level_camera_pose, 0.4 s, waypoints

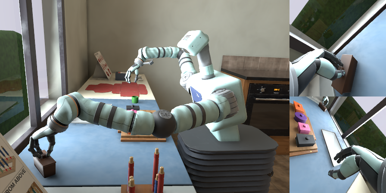R -67 275 1373, -1 100 -1, -83 -1 -56, 32, tips 13 17 105, 20 61 106, 6 62 105. L -317 388 645, -2 100 3, 99 2 14, 10, tips 13 -27 104, 20 -49 105, 6 -51 105. Base. Camera 1247, 1 26 97, 100 -5 0
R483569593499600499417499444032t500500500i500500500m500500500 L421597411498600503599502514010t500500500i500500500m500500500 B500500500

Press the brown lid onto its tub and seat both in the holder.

R483569593500600499417499444032 L421600411498600503599502514000t499498500i500502499m500501500
